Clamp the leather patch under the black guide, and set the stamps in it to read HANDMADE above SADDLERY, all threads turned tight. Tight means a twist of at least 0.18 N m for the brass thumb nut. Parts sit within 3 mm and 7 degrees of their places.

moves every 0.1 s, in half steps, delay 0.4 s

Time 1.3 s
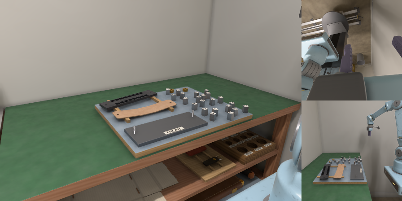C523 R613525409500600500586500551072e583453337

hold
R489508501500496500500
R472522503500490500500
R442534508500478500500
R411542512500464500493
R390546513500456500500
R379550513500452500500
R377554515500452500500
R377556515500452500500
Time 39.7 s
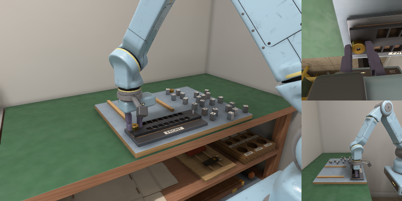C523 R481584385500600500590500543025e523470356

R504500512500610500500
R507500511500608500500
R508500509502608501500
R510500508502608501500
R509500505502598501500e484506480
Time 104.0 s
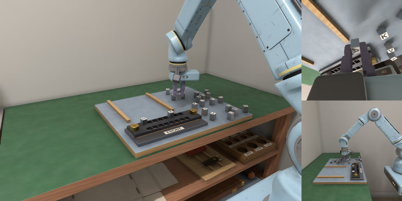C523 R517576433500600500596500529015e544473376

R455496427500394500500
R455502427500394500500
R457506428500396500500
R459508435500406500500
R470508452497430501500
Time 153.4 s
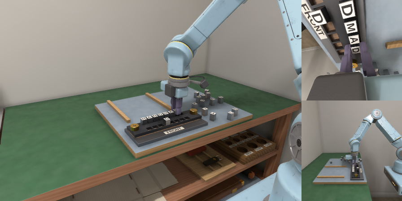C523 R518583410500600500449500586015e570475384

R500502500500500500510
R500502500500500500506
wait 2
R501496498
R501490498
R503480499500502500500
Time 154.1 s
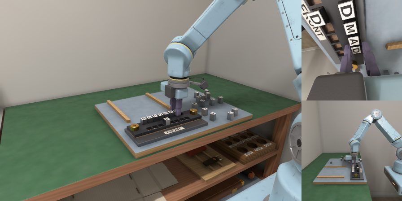C523 R518584410500600500449500586021e570475384

R505470504500506500500
R516470522500522500500
R530480548500548500500
R547494571500574500500
R562502591500594500500e517518519
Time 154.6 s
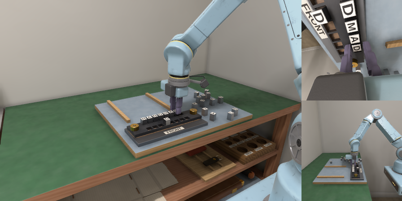C523 R518580410500600500450500587021e571473381

R567506601500604500500e516524527
R570508604500608500500e510528531
R568510604500606500500e505532535
R568512604500606500500e502538539
R567512601501604498500e499542540
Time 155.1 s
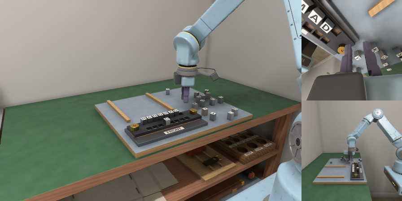C523 R527577425500600500501500600021e574474382

R564512596501600498500
R551510579500582500500
R536510555500556500500
R521506531503532499500
R507502511503512499500
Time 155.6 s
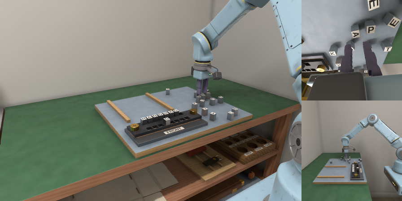C523 R548580456500600500590500543021e576486394

R499500502500502500500
hold
hold
R500508500
R502516501
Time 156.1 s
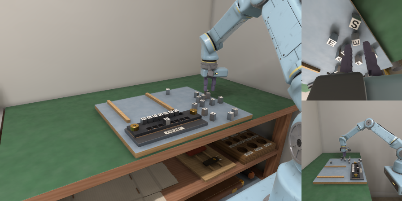C523 R555582467500600500600500506021e575491398

R502522501
R501520498
R500516500
R500510500500500500489
R500506500
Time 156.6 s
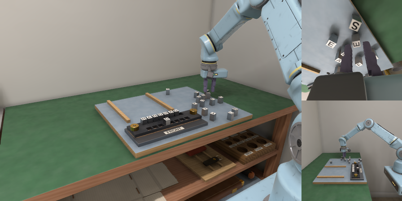C523 R555584467500600500600500506021e575493399

hold
hold
R500496500
R500476500500500500494
R498454499500500500504
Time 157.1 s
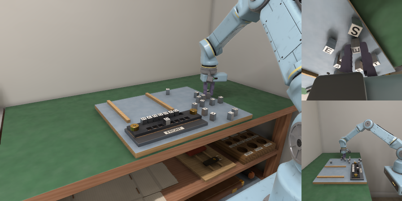C523 R555587467500600500600500506015e575494400

R494452492500506500500
R486460480500514500500
R466472450500530500500
R446482422500548500500
R430490402500560500500
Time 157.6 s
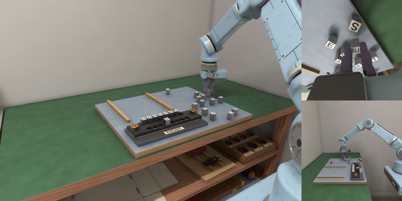C523 R555581466500600500600500506015e575490397

R426494394500566500500e451444441
R423498391500568500500e449450440
R423500391499568502500
R425502394499566502500
R433502405498560499500
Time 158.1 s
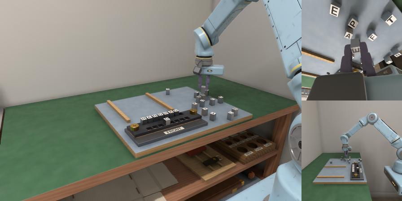C523 R542575448500600500594500466015e564475384

R451502428498546499500
R468502453500530500500
R486502478499514502500
hold
R499500502500500500500
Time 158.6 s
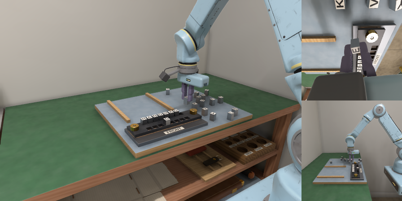C523 R523576420500600500559500419015e550466369

hold
hold
R500508500
R500518500
R499522502
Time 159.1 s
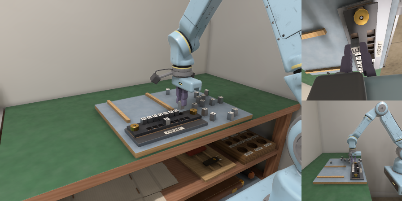C523 R520576416500600500551500414015e549466367

R500522500
R500518500
R500516500
R500514500
R500512500
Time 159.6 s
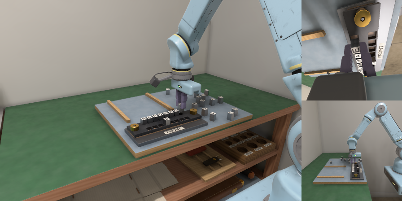C523 R520580416500600500551500414015e548467370

hold
hold
R500502500500500500510
R500502500500500500506
hold
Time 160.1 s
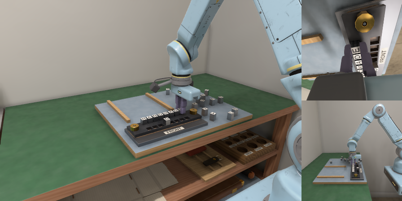C523 R520583416500600500551500414015e547469372

hold
R500498500
R499494502
R499488504
R502478505
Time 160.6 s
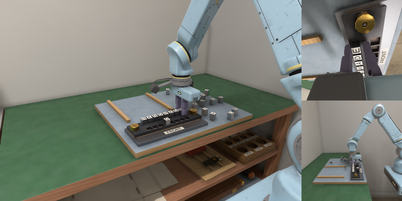C523 R520584416500600500551500414021e547469372

R507474511
R517480531500498500500
R530492555500496500500
R544500574500494500500
R552504588500492500500e535532552
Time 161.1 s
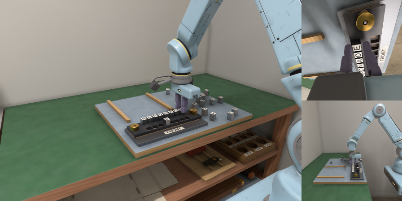C523 R520581417500600500551500414021e547468371

R553508592500492500500
R553510590500492500500
R552510588500492500500
R550510583500492500500
R536510561
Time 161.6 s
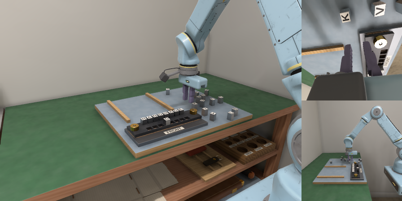C523 R529579433500600500555500416021e554472378

R520508539501496498500
R509504518
R504502506502500501500
hold
hold
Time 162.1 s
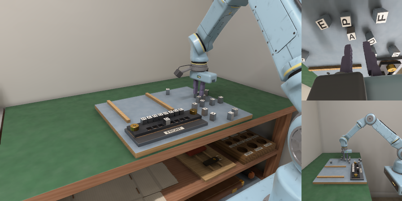C523 R543581456500600499561500420021e561484392

R498508499
R499516497
R501520498
R501520498
R500516500
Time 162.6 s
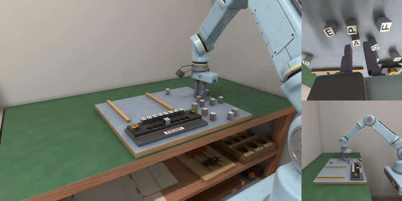C523 R543582457500600500561500421021e561484393

R500510500500500500489
R500504500
hold
hold
hold
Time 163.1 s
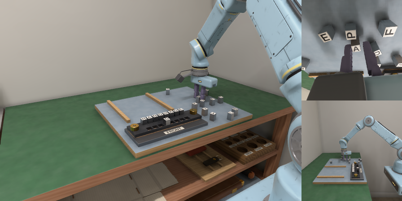C523 R543587457500600500561500421021e561486394

R500488500500500500494
R500476500
R500466500
R497466497500496500500
R483468477500486500500
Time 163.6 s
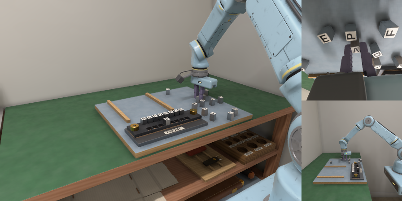C523 R543587457500600500561500421015e561486394

R468472453500472500500
R450478426498454499500e497460459
R433480405498440499500e494456451
R428484397500436500500e487458447
R426488394500436500500e483462450
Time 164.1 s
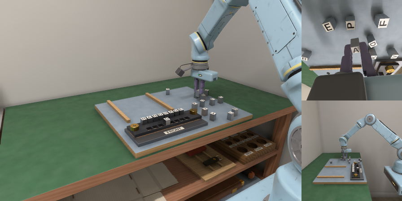C523 R541578453500600500567500426015e560480388

R428490395500436500500
R426494394498434499500
R426500396498434499500
R428502397500436500500
R429504399500438500500
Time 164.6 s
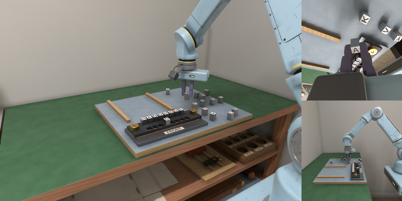C523 R523574427500600500596500474015e557468374

R433508405500442500500
R452510431500456500500
R469508454499472502500
R484504478497486501500
hold
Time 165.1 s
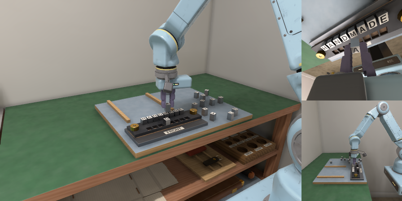C523 R503574398500600500594500534015e549465365

hold
R501500503
hold
hold
R500508500
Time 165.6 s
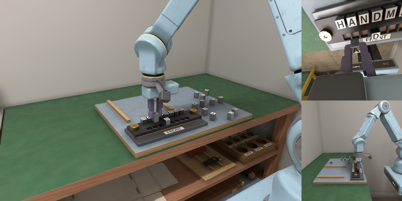C523 R498576390500600499586500551015e547465365

R500518500e495510513
R500522500e495512515
R500522500500502500500e492510512
R500518500e490508509
R500516500e491506508
R500514500e494506506
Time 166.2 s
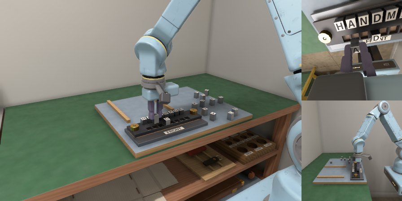C523 R497578390500600499586500551015e546466367

R500512500e494506506
Re497502503
hold
R500502500
hold
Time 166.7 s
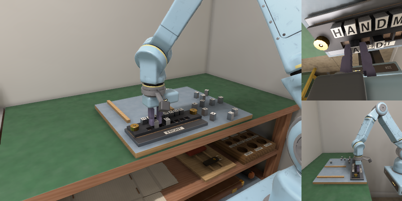C523 R497583390500600499586500550015e544468369

R500502500500500500510
R500502500500500500506
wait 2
R500498500
R498494499
R498486499
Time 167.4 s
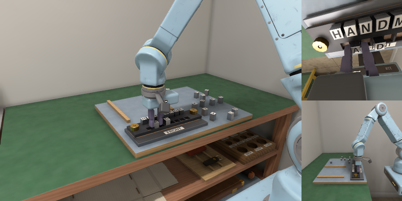C523 R498584390500600500586500550021e544468369

R501474503
R509466511500498500500
R526472536500492500500
R544484564500488500500
R562494589500486500500
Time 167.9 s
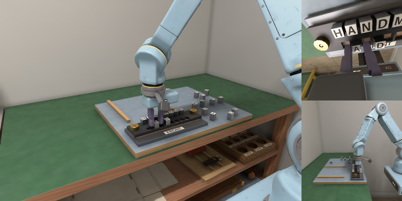C523 R497581390500600500587500550021e545467368

R573498601500484500500
R579502610500482500500e557526549
R577508609501482498500e556532551
R577508607501482498500
R579508610500482500500
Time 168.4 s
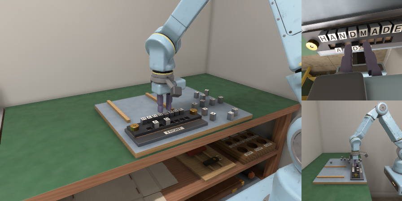C523 R508576406500600500581500558021e557468373

R577510609502482501500
R580512612502480501500
R579510610500480500500
R577510607501482498500
R572510603503482499500
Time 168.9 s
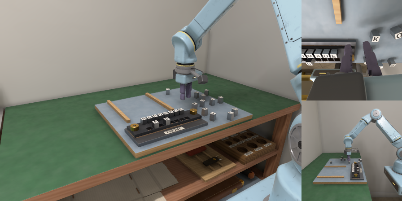C523 R529578436500600499570501571021e571478387

R569510596502484501500
R552508571500488500500
R532506547500492500500e513540524
R512504521e509520511
R504502506
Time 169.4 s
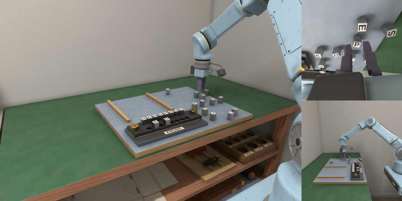C523 R550580465500600500557500583021e580494400

hold
hold
R497508501
R499516502
R499522502
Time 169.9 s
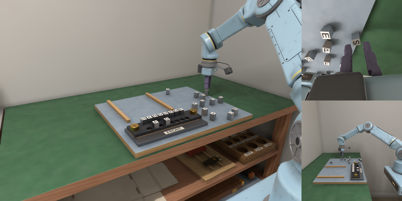C523 R556582474500600500552500585021e582499403

R500522500
R500516500
R500510500500500500489
hold
hold
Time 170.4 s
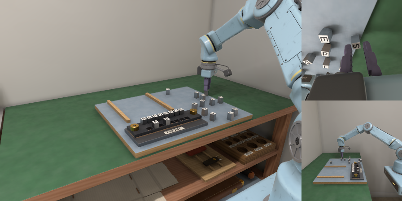C523 R556585474500600500553500585021e582501404

hold
R500498500
R500488500500500500494
R499474497500502500504
R490466486501510498500
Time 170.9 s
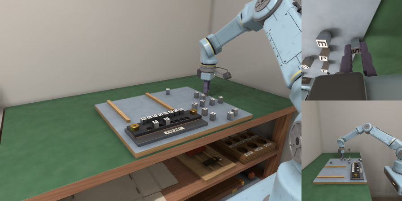C523 R556587474500600500552500585015e582502405

R477464469501522498500
R455468440500540500500
R438474417499558502500
R425480404500566500500
R423484399500570500500e455436446
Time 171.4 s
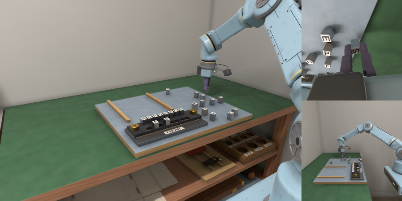C523 R555582472500600500557500582015e580496401

R421486397500572500500
R423488397499574502500
R421490397497574501500
R423492397498572499500
R423496399500572500500
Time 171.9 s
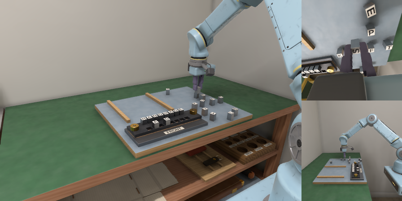C523 R537576448500600501592500538015e569478387

R421498397500574500500
R423498397500572500500
R423502397499572502500
R424506400499572502500e451488451
R430508408498566499500
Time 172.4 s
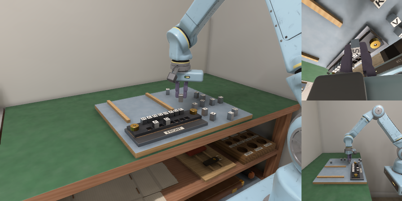C523 R518574423500600500597500477015e555469374

R449508434498548499500
R468508459499530502500
R486506480499516502500
hold
hold
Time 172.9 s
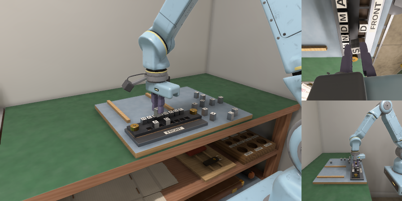C523 R498575395500600500562500422015e540464359

hold
R500508500
R502516501
R501522503
R502522501
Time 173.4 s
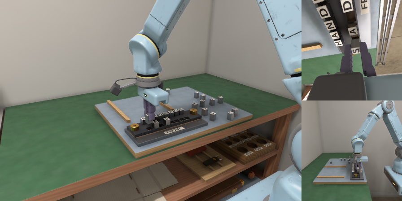C523 R494576390500600500550500414015e537464357

R500520500
R500516500
R500514500
R500512500
hold
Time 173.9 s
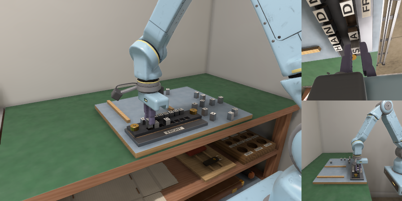C523 R494581390500600500550500414015e534466359

hold
R500500500500500500510
R500500500500500500506
hold
hold
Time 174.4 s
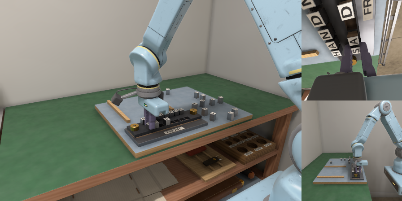C523 R494583390500600500550500414015e533467360

hold
R499494502
R499488504
R501484504
R504482506
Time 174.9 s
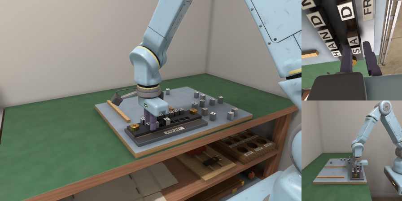C523 R494583390500600500550500414021e533467360

R519482519500494500500
R536484538500488500500
R555488561500482500500
R571492577500478500500
R580496587500476500500
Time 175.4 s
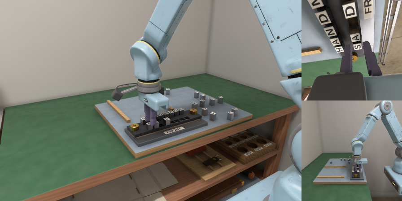C523 R496579392500600500552500415021e536466359

R582498587500476500500e554512546
R580500587501476498500e551516547
R580504587501476498500
R578508586500476500500
R580510587500476500500
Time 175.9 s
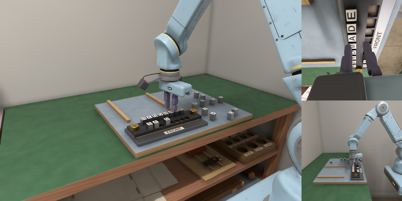C523 R514577413500600499568500427021e549467369

R579514584502476501500
R571516575502478501500
R553514556500484500500
R532510536501490498500
R513506517
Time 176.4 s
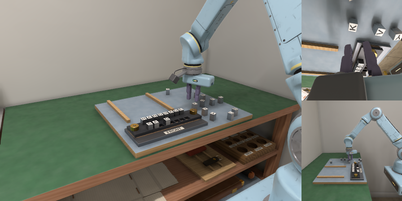C523 R534579435500600499582500442021e559472379

R502502505
hold
hold
R501508498
R501516498
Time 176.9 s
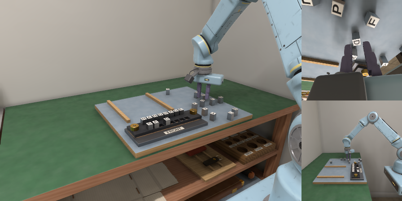C523 R544582446500600500588500452021e566478387

R500522500
R500522500
R500516500
R500510500500500500489
hold
hold
